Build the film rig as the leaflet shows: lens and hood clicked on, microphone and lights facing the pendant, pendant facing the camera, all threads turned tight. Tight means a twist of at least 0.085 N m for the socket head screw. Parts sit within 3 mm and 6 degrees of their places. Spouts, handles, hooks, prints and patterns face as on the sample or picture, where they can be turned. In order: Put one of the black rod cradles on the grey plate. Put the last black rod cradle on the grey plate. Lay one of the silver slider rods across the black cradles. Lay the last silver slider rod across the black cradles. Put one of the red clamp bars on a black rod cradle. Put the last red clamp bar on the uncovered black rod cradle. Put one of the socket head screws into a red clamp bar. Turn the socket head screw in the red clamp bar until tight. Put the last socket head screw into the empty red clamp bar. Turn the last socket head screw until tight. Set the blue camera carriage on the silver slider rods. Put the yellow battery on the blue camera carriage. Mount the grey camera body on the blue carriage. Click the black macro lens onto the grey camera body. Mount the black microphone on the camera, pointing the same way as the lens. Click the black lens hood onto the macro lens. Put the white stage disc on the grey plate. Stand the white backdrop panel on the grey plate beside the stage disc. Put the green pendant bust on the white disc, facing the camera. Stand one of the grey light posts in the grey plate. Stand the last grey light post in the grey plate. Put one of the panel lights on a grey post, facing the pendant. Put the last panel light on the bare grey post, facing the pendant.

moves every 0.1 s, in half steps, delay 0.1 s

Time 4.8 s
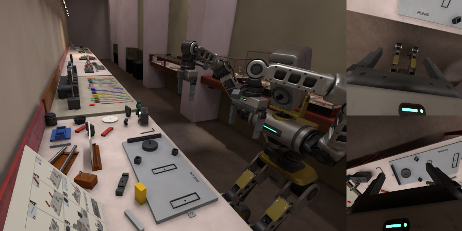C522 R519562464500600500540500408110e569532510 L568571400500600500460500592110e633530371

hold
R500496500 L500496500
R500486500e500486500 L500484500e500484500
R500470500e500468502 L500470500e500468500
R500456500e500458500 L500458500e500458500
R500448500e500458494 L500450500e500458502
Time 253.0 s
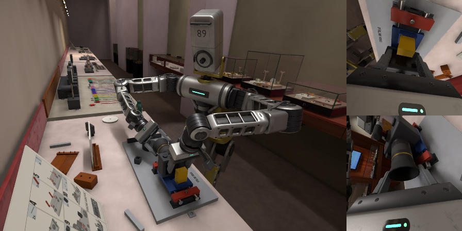C522 R497609421570535438437571469088e430570518 L513604385483593534411500455064e592549384

R492496508 L517436478498500500500e510466506
R484490516 L527438481494500498500e514466506
R469484527 L558446488486500492500
R457480541 L592460495478500487500
R444478556504500504500 L616474497472500485500
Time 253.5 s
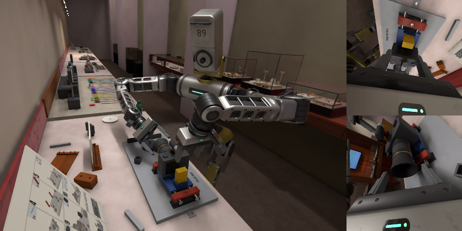C522 R493607424570535438436571469088e429569523 L520590381486595529411500455064e597543385

R436482568508500510500 L622486499470500485500
R428488582514500516500 L610500501472500485500
R423494592519500521500 L592510503476500485500
R419496598521502523500 L562514502484500490500
R419498600521502523505 L532516501492500496500
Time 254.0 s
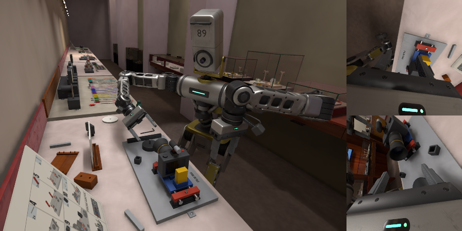C522 R473602446564551442427565477088e433560551 L551587381499600503411500455064e622544392

R419500600523500523500 L512512500496500498500
R417502600523500525503
R417504602523502525500
R419506604523502525503
R417506604525500527500
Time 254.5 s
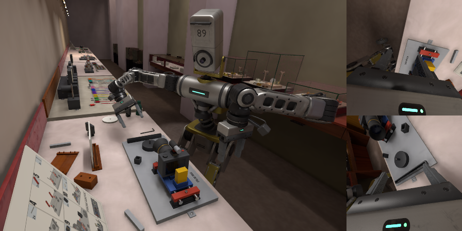C522 R451602473549574453415551490099e442561570 L553589381500600500411500455064e624545393

R417506604525500527504
R417508604525502527500e527514533 Le502500500
R417510606525502527503e525514529
R417512606525502527500e523512523
R417516606527502525504e519510519
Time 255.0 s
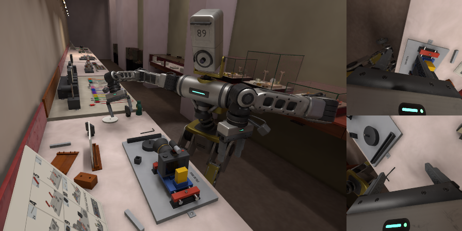C522 R430604501529591471405530500106e451564580 L553589381500600500411500455064e624545393

R417518604527502525500
R419524604527500527500
R421532600525500525500
R427538590523502523500
R446546566517500519500e512506508
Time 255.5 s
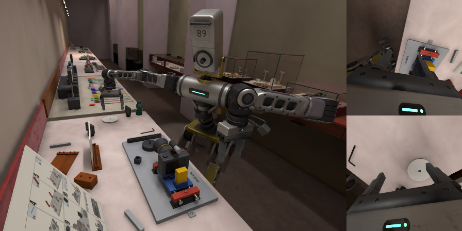C522 R409611529507599493401508506110e455564584 L553589381500600500411500455064e624545393

R467550541512500512500
R483542518
R496530506
R500514500
hold
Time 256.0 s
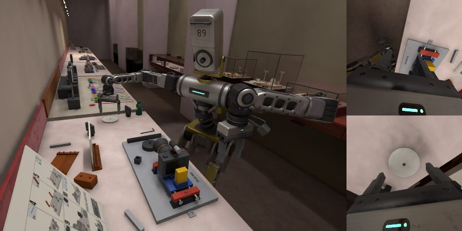C522 R403621536500600500400500507110e456565585 L553589381500600500411500455064e624545393

hold
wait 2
R498514498
R498528498
R498538498
R500540498
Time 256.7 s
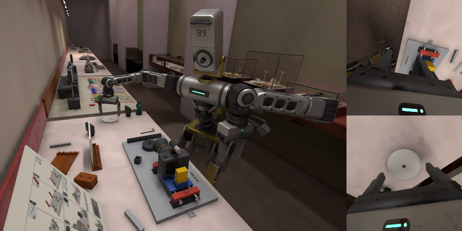C522 R402625536500600500400500507110e456564584 L553589381500600500411500455064e624545393

R500536500
R500530502
R500518500
hold
hold
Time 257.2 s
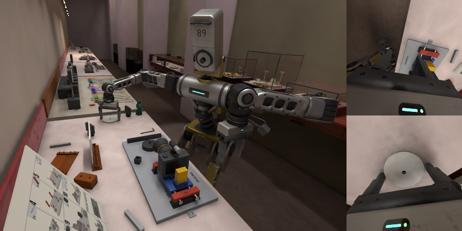C522 R402633536500600500400500507110e455564584 L553589381500600500411500455064e624545393

R500498500500500500460
R500498500500500500460
R500500500500500500460
R500500500500500500490
R500500500500500500490
R500500500500500500490
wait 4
R500488500
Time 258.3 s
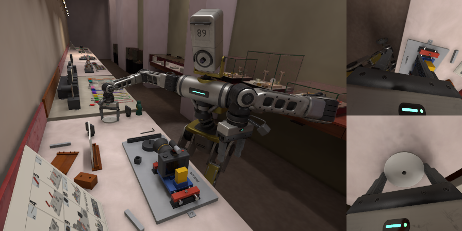C522 R403633536500600500400500507098e455564584 L553589381500600500411500455064e624545393

R502474498
R510454488
R523438477e504510502
R541432453
R560436434
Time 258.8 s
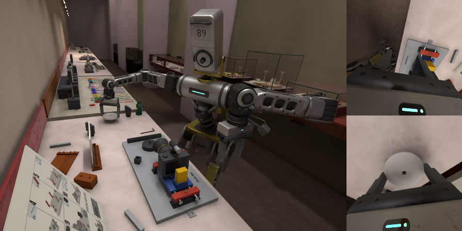C522 R405624533500600500400500507098e456565584 L553589381500600500411500455064e624545393

R574446420
R578456414
R581464410
R583470410
R585476410
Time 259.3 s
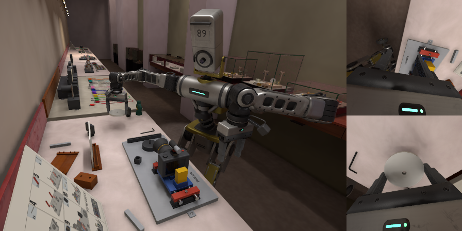C522 R426609510500600500400500507098e447562577 L553589381500600500411500455064e624545393

R585480408
R585484406
R585488406e449466403
R585492406e453462391 Le500494502
R585492406498500500500
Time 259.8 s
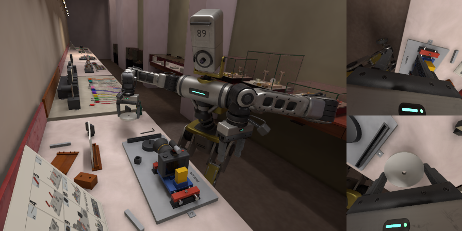C522 R449605486500600501400500507098e433554552 L553589381500600500411500455064e624545393

R587500406
R585506408
R583512410
R576520414e510488372
R558532434e513496404
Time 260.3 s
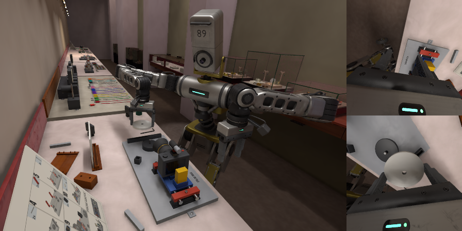C522 R469605464499600500400499507098e429549523 L553589381500600500411500455064e624544393

R537540457
R517536478
R504528492
R500516498
hold
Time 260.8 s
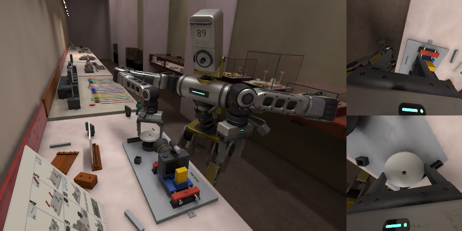C522 R479615453500600500400500507098e432551507 L553589381500600500411500455064e624544393

hold
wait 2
R500502500
R500506500
R500510502
R502510500
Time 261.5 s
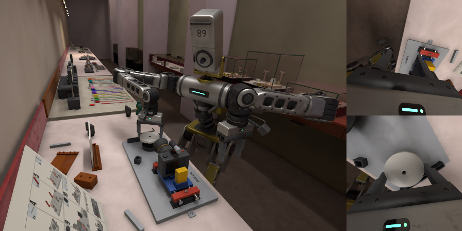C522 R479616453500600500400500507098e432552507 L553589381500600500411500455064e624544393

R500510500
R500510500
R500510500
R500512500
R500512500
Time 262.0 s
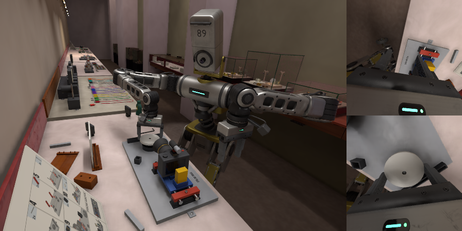C522 R479619453500600500400500507098e432553507 L553589381500600500411500455064e624544393

R500512500
R500510500
R500510500
R500510500
R500510500
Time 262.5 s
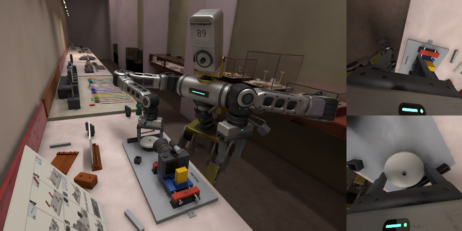C522 R479622453500600500400500507098e432555507 L553589381500600500411500455064e624544393

R500508500
R500504500
hold
hold
R500502500500500500513
R500500500
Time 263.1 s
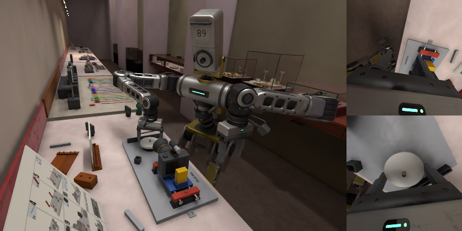C522 R479623453500600500400500507098e432556506 L553589381500600500411500455064e624544393

R500492500
R500476500
R498454500
R494436498
R480420493500496500500
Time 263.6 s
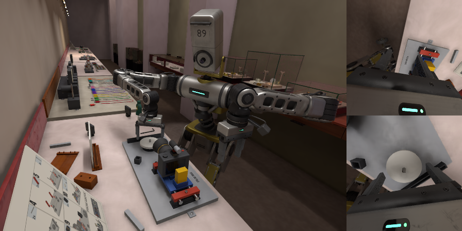C522 R478616453500600500400500507110e432554507 L553589381500600500411500455064e624544393

R462410487500492500497
R439412478500486500500e501462524
R421422472500482500479
R407434467500480500500
R401446467500478500479
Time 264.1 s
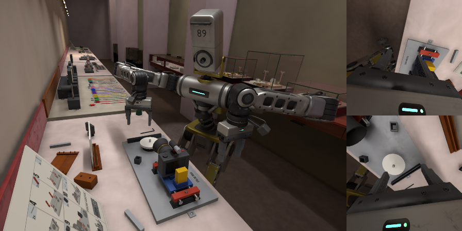C522 R464594448500600499400500495086e432545512 L553589381500600500411500455064e624544393

R397456465502476502500
R393464463500476502477
R389472461500476502500
R387482461500476502487
R393494463500476502500
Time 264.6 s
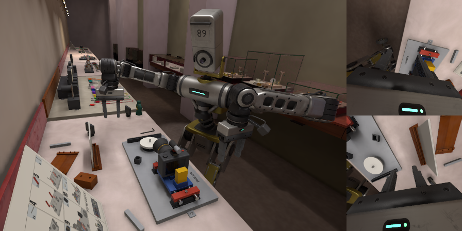C522 R432583437501600500404501472029e433543508 L553589381500600500411500455064e624544393

R401508465500478502500
R425524474500484502500
R450536483500490502500
R476536489500494502500
R492528496
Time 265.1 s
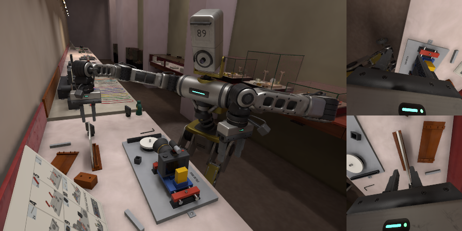C522 R414589432501600500408501460029e435546499 L553589381500600500411500455064e624544393

R500516498
hold
hold
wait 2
R500510500
R500520500
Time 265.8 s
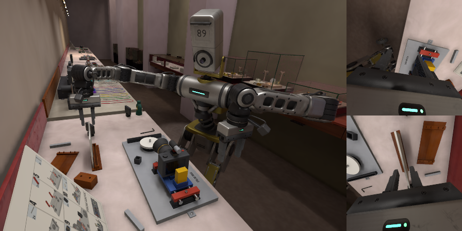C522 R414591431500600500409500460029e435547500 L553589381500600500411500455064e624544393

R500532500
R500538500
R500540502
R500538500
R500532500
